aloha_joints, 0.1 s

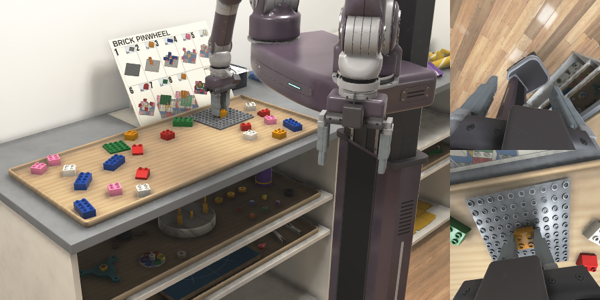R joints 96 58 53 41 1 28 -27, 15 -620 33, 1 -1 -100, -93 -35 0, 30. L joints 49 -1 30 140 1 11 -5, 186 336 281, 1 1 -100, 71 -71 0, 94. Torso joints 837. Base. Camera 803 1152 742, -38 -83 -40, -91 42 -1
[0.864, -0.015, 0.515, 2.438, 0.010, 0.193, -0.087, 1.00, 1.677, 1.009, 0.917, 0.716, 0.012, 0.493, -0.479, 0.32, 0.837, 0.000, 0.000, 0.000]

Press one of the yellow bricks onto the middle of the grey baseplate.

[0.864, -0.015, 0.515, 2.438, 0.010, 0.193, -0.087, 1.00, 1.676, 1.012, 0.916, 0.715, 0.013, 0.493, -0.480, 0.47, 0.837, 0.000, 0.000, 0.000]
